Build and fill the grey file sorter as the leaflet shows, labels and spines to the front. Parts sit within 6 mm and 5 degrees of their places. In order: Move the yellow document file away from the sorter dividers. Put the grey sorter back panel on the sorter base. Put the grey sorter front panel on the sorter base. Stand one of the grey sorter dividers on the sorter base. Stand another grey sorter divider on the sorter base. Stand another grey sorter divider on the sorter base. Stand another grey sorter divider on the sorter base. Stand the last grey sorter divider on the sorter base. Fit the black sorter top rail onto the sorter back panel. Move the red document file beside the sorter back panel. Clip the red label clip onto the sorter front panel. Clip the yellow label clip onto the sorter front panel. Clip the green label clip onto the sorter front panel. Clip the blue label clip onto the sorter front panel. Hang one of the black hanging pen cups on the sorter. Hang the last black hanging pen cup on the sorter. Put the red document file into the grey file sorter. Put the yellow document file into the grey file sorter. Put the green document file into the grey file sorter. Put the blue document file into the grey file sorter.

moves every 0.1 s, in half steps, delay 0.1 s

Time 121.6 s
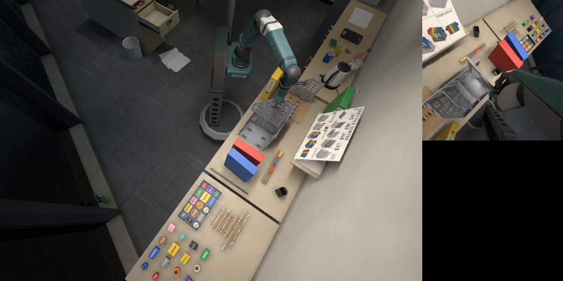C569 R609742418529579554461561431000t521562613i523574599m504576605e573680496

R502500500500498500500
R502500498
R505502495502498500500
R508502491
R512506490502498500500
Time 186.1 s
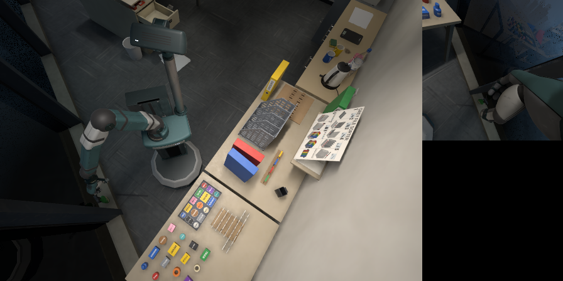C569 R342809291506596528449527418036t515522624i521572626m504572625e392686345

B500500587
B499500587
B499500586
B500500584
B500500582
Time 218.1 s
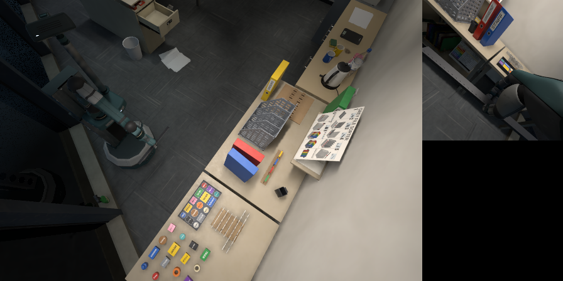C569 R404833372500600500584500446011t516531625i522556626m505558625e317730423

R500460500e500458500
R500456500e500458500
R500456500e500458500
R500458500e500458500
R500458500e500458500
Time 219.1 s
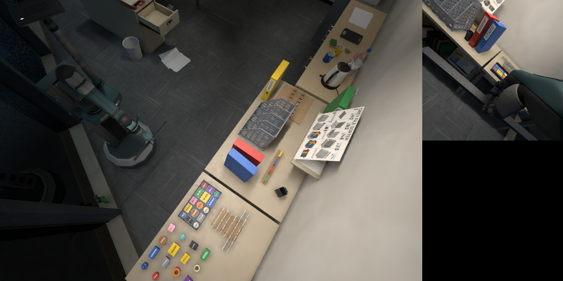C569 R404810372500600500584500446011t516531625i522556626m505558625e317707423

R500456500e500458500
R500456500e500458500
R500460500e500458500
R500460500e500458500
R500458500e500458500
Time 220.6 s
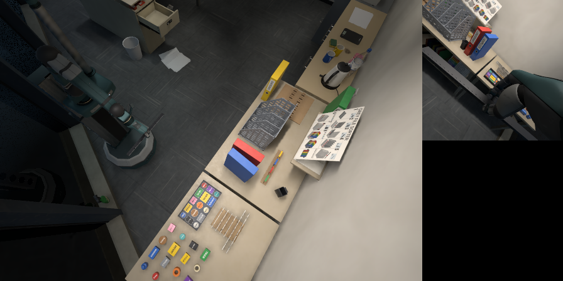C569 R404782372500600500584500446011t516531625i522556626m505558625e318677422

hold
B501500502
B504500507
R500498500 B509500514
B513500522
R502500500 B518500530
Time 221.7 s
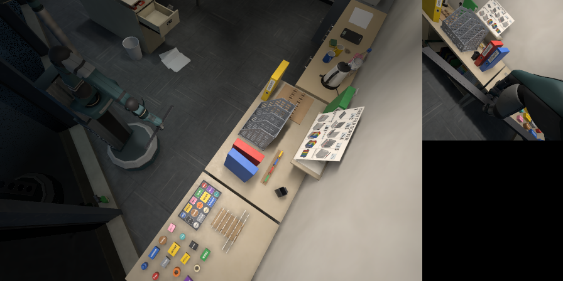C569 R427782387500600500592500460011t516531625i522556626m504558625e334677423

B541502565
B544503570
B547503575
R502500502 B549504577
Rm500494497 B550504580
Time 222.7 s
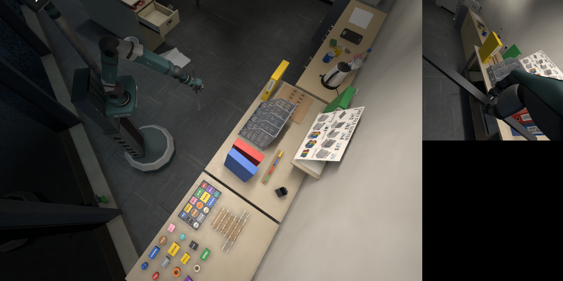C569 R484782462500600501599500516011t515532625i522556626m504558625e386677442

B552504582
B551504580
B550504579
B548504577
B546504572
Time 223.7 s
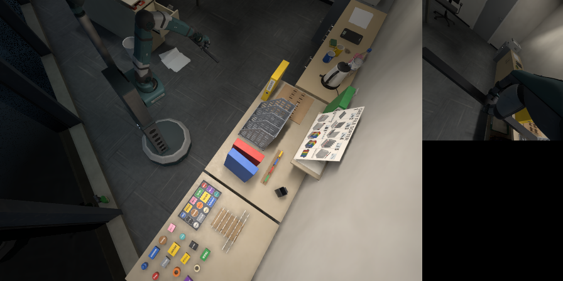C569 R492782556500600500575500566011t515532625i522556626m504558625e420677487

B525502538
R500498498 B521502531
B517501525
R500500498 B512501517
B507501512
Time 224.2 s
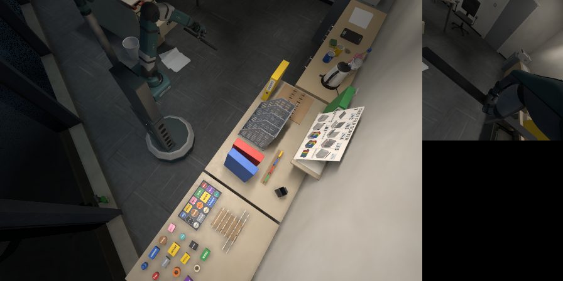C569 R486782580500600500565500576011t515532625i522556626m504558625e424677501

hold
B503501498
B507501490
B513501480
R504502503 B518501468
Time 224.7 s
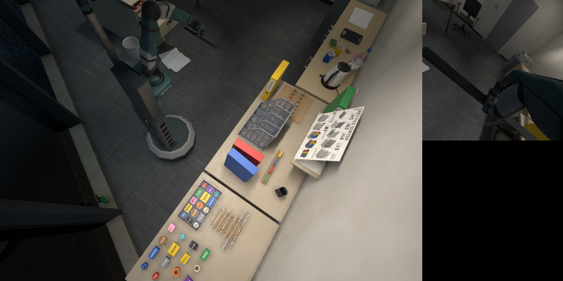C569 R487782583500600501565500576011t515531625i522556626m504558625e426677504

B523500457
R502500498 B528499446
B533499437
B538498430
R502500500 B541497423
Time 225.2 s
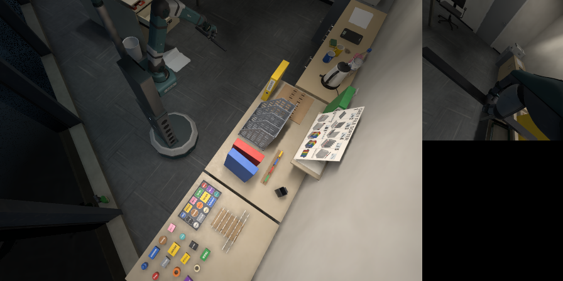C569 R510782579500600500574500567011t515532625i522556626m504558625e439677509

B544496418
B547496415
R502500498 B550495413
R502500498500502500500 B551495411
B552494411
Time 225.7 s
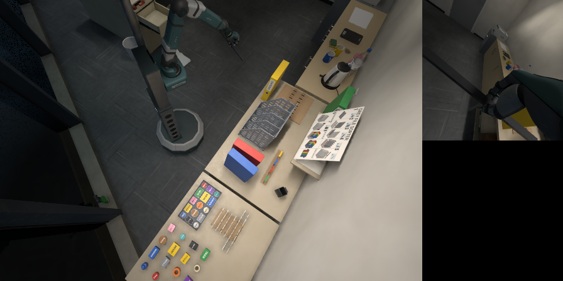C569 R553782561500600500590500544011t515532625i522556626m504558625e465677513

B552494412
R500500498500500500500 B552494414
R500500500 B552494416
B550495420
B548495425
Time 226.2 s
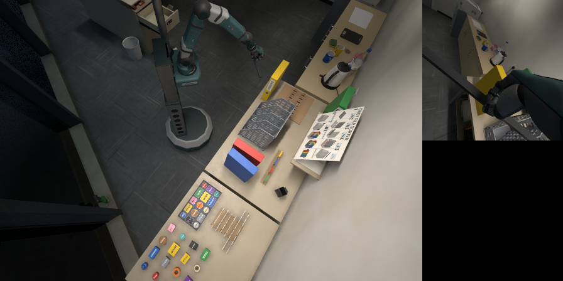C569 R594782526500600500599500513011t515532625i522556626m504558625e495677508

B546495429
B543496434
B539496441
B534497447
R498498500 B530497455
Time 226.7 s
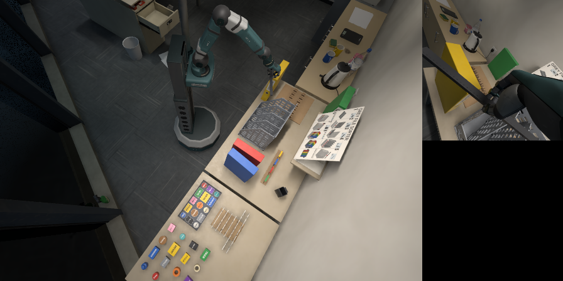C569 R619782488500600500599500486011t515532625i522556626m504558625e519677497

R498498502 B526497462
B521498469
B515498479
B510498486
R497498504 B504498493
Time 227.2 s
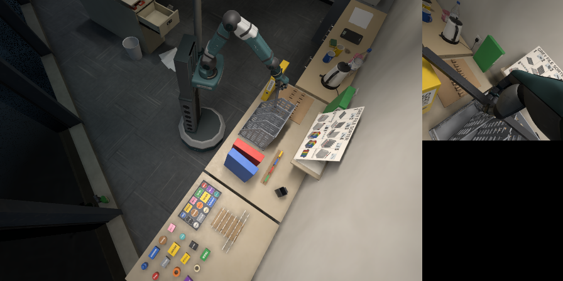C569 R629782465500600501596500472011t515532625i522556626m504558625e531677489

hold
hold
hold
R500500498
hold
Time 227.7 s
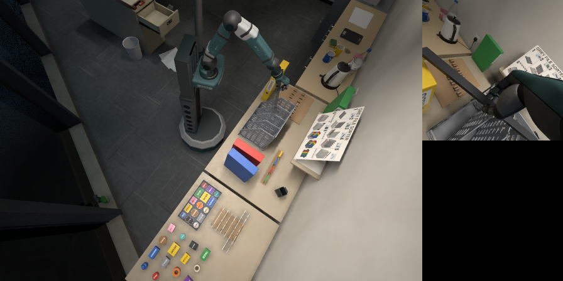C569 R629782464500600501596500471011t515532625i522556626m504558625e532677488

hold
hold
hold
R496506475502506502500 B500500500
R493514448503512507500
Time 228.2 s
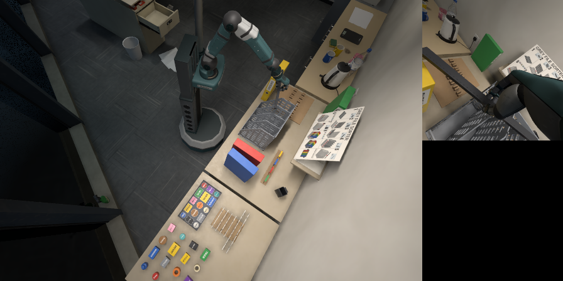C569 R629782464500600501596500471011t515532625i522556626m504558625e532677488

R492524423502516509500
R490530409504520509500
R487532402503522507500
R486532400503520507500
R484532397503520507500
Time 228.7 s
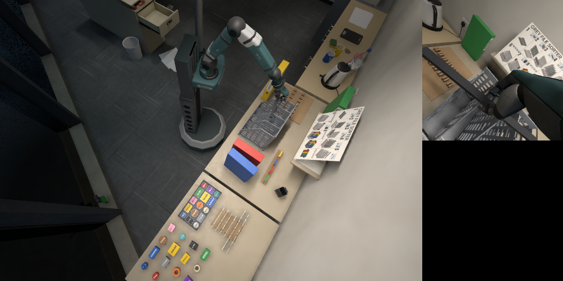C569 R627788445494600504590507457011t515532625i522556626m504558625e538681481

R484532397501520504500
R484532397502520502500
R481530403502518502500
R484524422502514502500
R489518447500508502500
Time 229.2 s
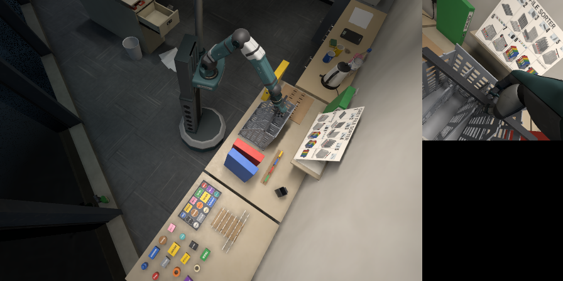C569 R623796421491599508581512443011t515532625i522556626m504558625e544688468

R493510474500504500500
hold
R498500498
R498500498498500500500
hold
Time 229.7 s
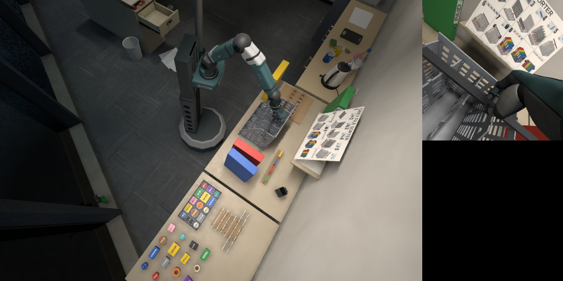C569 R621799412491599510577513438011t515532625i522556626m504558625e545690465

R500498500
R500498500500500500500t503520493i498486494
hold
hold
R500498498
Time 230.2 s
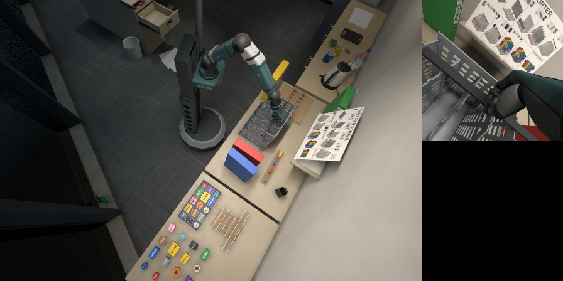C569 R621799412491599509578513438011t515532625i521556626m504558625e545690465

hold
R500500500
hold
hold
R500506502
R499512504
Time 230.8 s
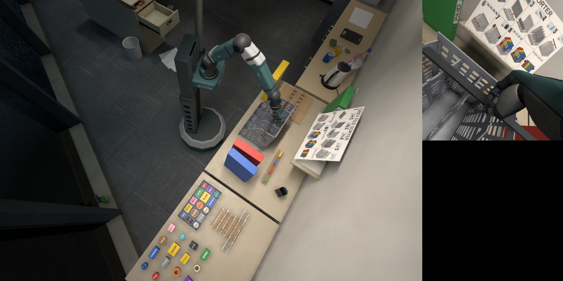C569 R621799412491599509578513438011t515532625i521557626m504558625e545690465

R499514504
R499514504
R498512502
R500508502
R500504500
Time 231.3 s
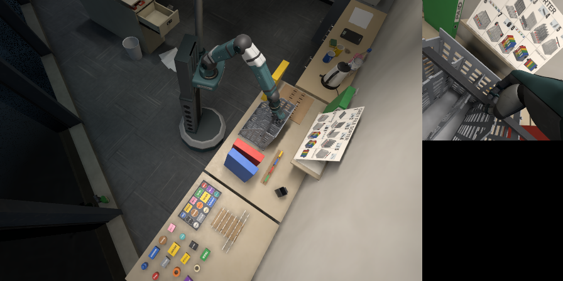C569 R621803413491599509578513438011t515532625i521557626m504558625e546691464

R500502500
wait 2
Rt501510497i500493497m500497499
Rt501500500i500499500m500499500
Rt500498500i500502500m500502500
Rt500496500i500504500m500505500
Rt500491499i500512499m500512500
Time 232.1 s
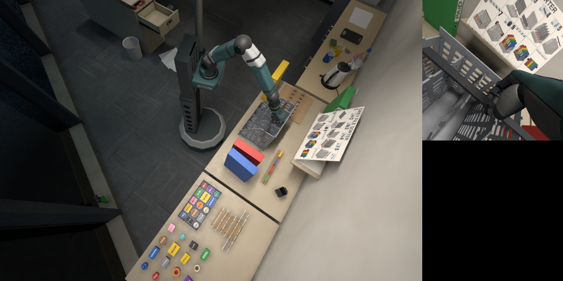C569 R621803413491599509578513438014t515529625i521558626m504558625e546692464

Ri500514499
Rt500497500i500509500m500507500
Rt500501500i500502500m500502500
hold
hold
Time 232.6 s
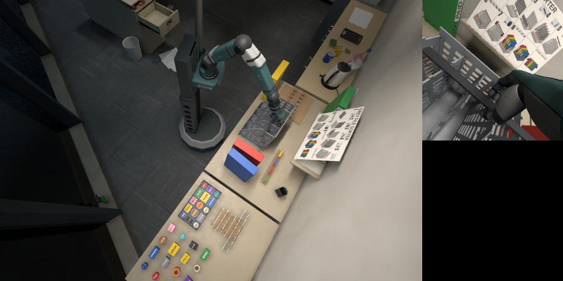C569 R621803413491599509578513438032t515523624i521570625m504570625e546692464

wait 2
R500492500
R500480500500498500500
R500462502496490501500
R501450506489480502500
R498460512479460506500
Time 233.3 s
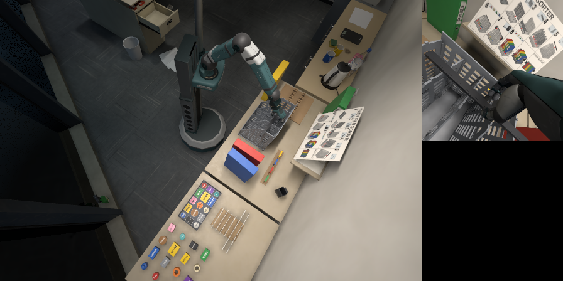C569 R621798413490599506580512442031t515524624i521569625m504570625e545690465

R497478514468444510500
R495492515461436511500
R491496515459436513500
R488498512459436515500
R486500512458436517500
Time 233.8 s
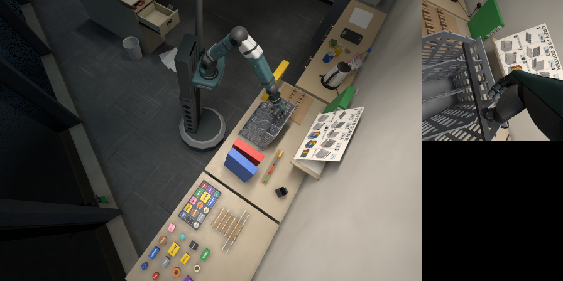C569 R619793415487594468599509487031t515524624i521569625m504570625e540685471

R484500509458438519500
R482500509456440518500
R480502507456440518500
R480504507454440520500
R479508506453442522500
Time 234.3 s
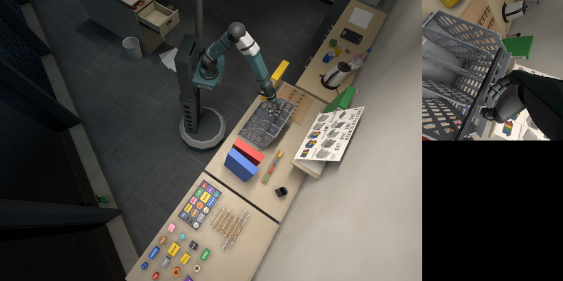C569 R615792416502571430589531534031t515524624i521569625m504570625e537682474

R477510504451442522500
R477512504451444522500
R479514502451446522500
R481516503449446523500
R483520503449446523500
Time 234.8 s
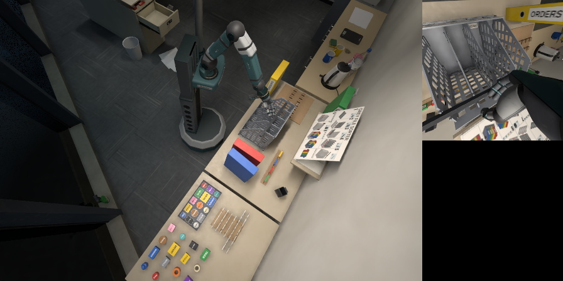C569 R611794417533538414555566551031t515524624i521569625m504570625e536681476

R485524503447448523500
R489528504447450523500
R497534508445450522500
R502538509445452522500
R509536508456462516500
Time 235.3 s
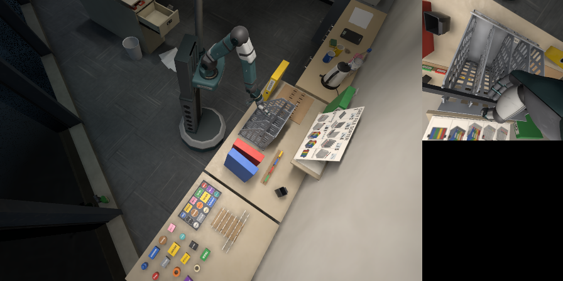C569 R610800419568509427518594528031t515524624i521569625m504570625e542685472

R511530504470474511500
R508518501485486505500
hold
R500500500500500500500
hold
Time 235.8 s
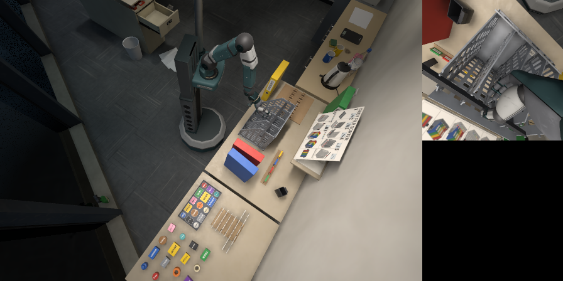C569 R612805420578501438507599511031t515524624i521569625m504570625e549691467

R502500498
R509500494
R517500487
R521500484
R521500484
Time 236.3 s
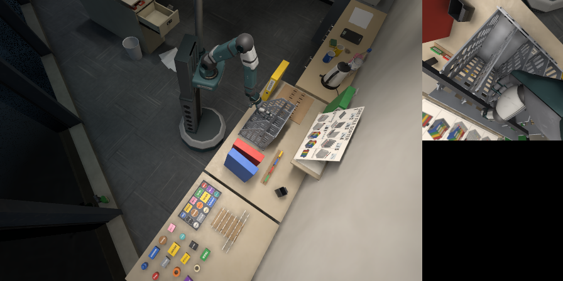C569 R615805418578501438507599511031t515524624i521569625m504570625e549692467

R521500484
R519500483
R512500490
R505500497500500498500
hold
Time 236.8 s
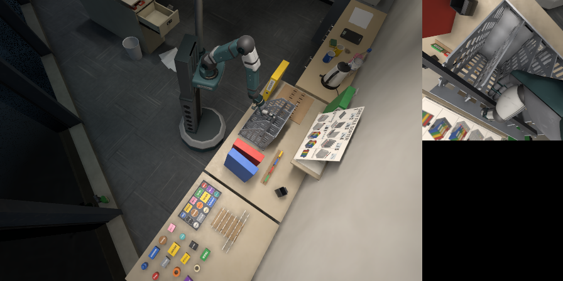C569 R619805415578501437507599511031t515524624i521569625m504570625e551694466

R500500500500500500500
R500500500t500505500i500496500m500495500
hold
Ri500496500m500495500
Rt500504500i500496500m500495500
Rt500504500i500496500m500495500
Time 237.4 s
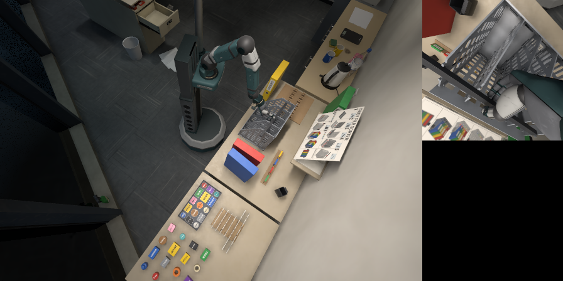C569 R619805415578501437508599511023t515528624i521566625m504566625e551694466

Ri500496500m500495500
Rt500504500i500496500m500494500
Rt500504500i500496500m500497500
Rt500504500i500496500m500500499
Rt500499500i500495500m500501499
